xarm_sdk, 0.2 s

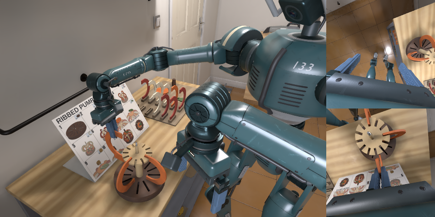R 548 -297 209, -8 12 -99, 87 50 0, 6. L 477 109 327, 0 0 -100, 0 -100 0, 110. Base. Camera 686 334 719, -41 -73 -54, -87 49 -1
right.set_servo_cartesian([548.3, -296.5, 208.9, -179.8, -8.3, 119.9])
right.set_gripper_position(43)
left.set_servo_cartesian([476.6, 109.3, 326.8, -180.0, 0.0, 0.0])
left.set_gripper_position(850)
base.move(0.0, 0.0, 0.0)

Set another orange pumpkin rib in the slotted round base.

right.set_servo_cartesian([546.0, -288.7, 182.8, -179.7, -12.2, 119.4])
right.set_gripper_position(0)
left.set_servo_cartesian([476.7, 109.5, 326.7, -180.0, 0.0, 0.0])
base.move(0.0, -0.1, 0.0)
